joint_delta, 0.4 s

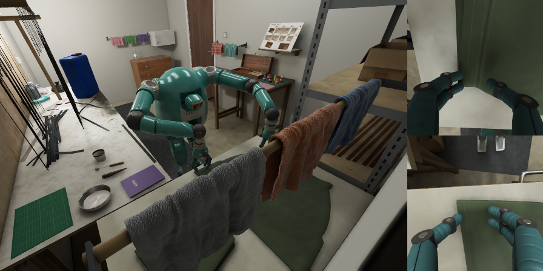R joints 78 54 -77 95 -97 78 148, 475 -188 857, 0 -1 -100, 0 100 -1, 44, tips 0 -31 146, 12 30 147, -12 30 147. L joints 83 41 -79 56 -89 78 -58, 590 219 858, 0 1 -100, 0 -100 -1, 39, tips 0 29 145, 12 -28 146, -12 -28 146. Torso joints 485. Base. Camera 1110 -586 1554, -70 47 -54, 58 81 -5

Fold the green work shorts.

R488491494491488488499501t500499500i500500500m500501500 L491486497483496488495506t500503501i500497501m500497501 B500500500
